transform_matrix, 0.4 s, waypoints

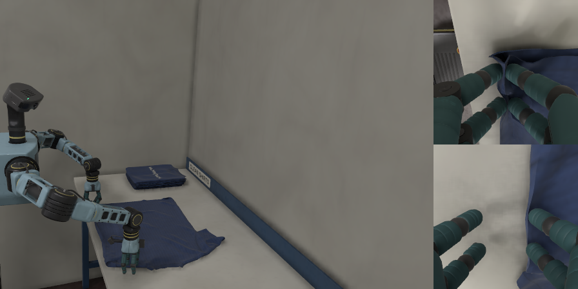R 455 -383 826, 0 0 -100, 38 93 0, 40, tips 18 -28 131, 19 28 131, -19 28 131, -19 -28 131. L 377 240 827, 0 0 -100, 100 -3 0, 0, tips 19 6 132, 19 -9 133, -19 -5 133, -19 10 132. Base. Camera 164 -1727 1750, 41 87 -27, 91 -40 9
right matrix: -0.926 0.378 0.004 0.455 0.378 0.926 -0.004 -0.383 -0.005 -0.002 -1.000 0.826; gripper: 0.040; thumb: 0.018 -0.028 0.131; index: 0.019 0.028 0.131; middle: -0.019 0.028 0.131; ring: -0.019 -0.028 0.131
left matrix: 0.031 1.000 -0.001 0.377 1.000 -0.031 0.000 0.240 0.000 -0.001 -1.000 0.827; gripper: 0.000; thumb: 0.019 0.006 0.132; index: 0.019 -0.009 0.133; middle: -0.019 -0.005 0.133; ring: -0.019 0.010 0.132
base: 0.000 0.000 0.000

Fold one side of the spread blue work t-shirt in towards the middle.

right matrix: -0.926 0.378 0.003 0.451 0.378 0.926 -0.005 -0.395 -0.005 -0.004 -1.000 0.844; gripper: 0.041; index: 0.019 0.029 0.131; ring: -0.019 -0.029 0.131
left thumb: 0.019 -0.011 0.124; index: 0.019 0.015 0.120; middle: -0.019 0.018 0.119; ring: -0.019 -0.013 0.120
